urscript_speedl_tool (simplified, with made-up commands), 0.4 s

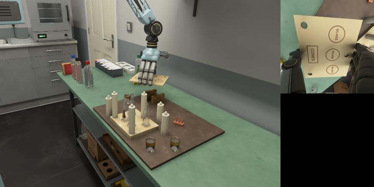R 65 384 1107, -3 100 -7, -33 -7 -94, 152, tips 0 -89 177, 30 90 178, 0 90 178, -30 90 178. Base. Camera 550, 1 40 92, 100 -2 0

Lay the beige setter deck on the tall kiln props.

speedl(in_tool([-0.002, 0.070, -0.047, -0.01, 0.04, -0.71]), a=5)
rq_move(19)
set_thumb([0.000, 0.000, 0.000])
set_index([0.000, 0.000, 0.000])
set_middle([0.000, 0.000, 0.000])
set_ring([0.000, 0.000, 0.000])
set_base([0.000, 0.000, 0.000])
